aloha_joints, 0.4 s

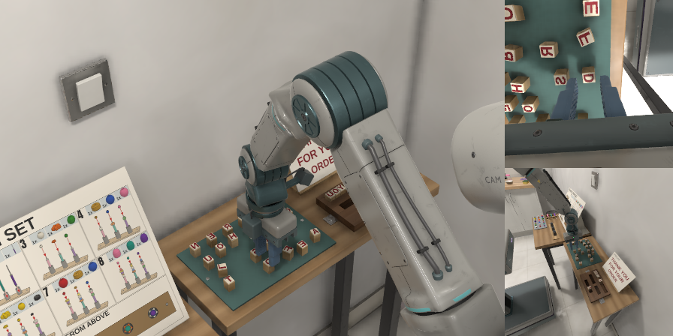R joints 2 40 -10 106 11 34 71, 551 -81 47, 0 0 -100, -100 -1 0, 27. Torso joints 526. Base. Camera -171 533 1056, 59 -48 -64, -65 -76 -3
[0.030, 0.700, -0.172, 1.858, 0.187, 0.601, 1.242, 0.24, 0.526, 0.000, 0.000, 0.000]

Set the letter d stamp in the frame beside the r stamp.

[0.029, 0.704, -0.169, 1.859, 0.190, 0.596, 1.242, 0.24, 0.526, 0.000, 0.000, 0.000]
